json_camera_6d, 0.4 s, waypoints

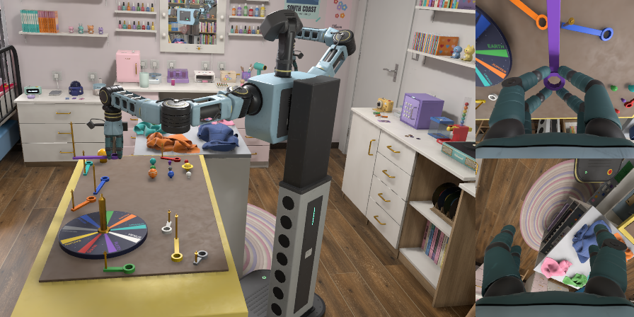R 243 -416 2225, -5 93 36, -68 23 -70, 112, tips 19 -66 131, 19 66 131, -19 66 131, -19 -66 131. L -450 -16 1612, -6 93 36, -15 -37 92, 10, tips 19 12 131, 19 -14 131, -19 -12 130, -19 10 130. Base. Camera 766, 5 -93 -36
{"right": {"position": [0.243, -0.416, 2.225], "rotation": [0.730, 0.282, -0.623, -0.681, 0.228, -0.695], "gripper": 0.112, "thumb": [0.019, -0.066, 0.131], "index": [0.019, 0.066, 0.131], "middle": [-0.019, 0.066, 0.131], "ring": [-0.019, -0.066, 0.131]}, "left": {"position": [-0.450, -0.016, 1.612], "rotation": [-0.986, 0.004, -0.164, -0.154, -0.368, 0.917], "gripper": 0.010, "thumb": [0.019, 0.012, 0.131], "index": [0.019, -0.014, 0.131], "middle": [-0.019, -0.012, 0.130], "ring": [-0.019, 0.010, 0.130]}, "base": [0.000, 0.000, 0.000]}

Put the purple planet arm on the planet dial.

{"right": {"position": [0.243, -0.416, 2.225], "rotation": [0.730, 0.284, -0.622, -0.681, 0.227, -0.696], "gripper": 0.112, "thumb": [0.019, -0.066, 0.131], "index": [0.019, 0.066, 0.131], "middle": [-0.019, 0.066, 0.131], "ring": [-0.019, -0.066, 0.131]}, "left": {"position": [-0.439, 0.018, 1.511], "rotation": [-0.641, 0.245, -0.727, -0.766, -0.269, 0.584], "gripper": 0.000, "thumb": [0.019, 0.005, 0.128], "index": [0.019, -0.001, 0.126], "middle": [-0.019, -0.006, 0.128], "ring": [-0.019, 0.003, 0.128]}, "base": [0.000, 0.000, 0.000]}
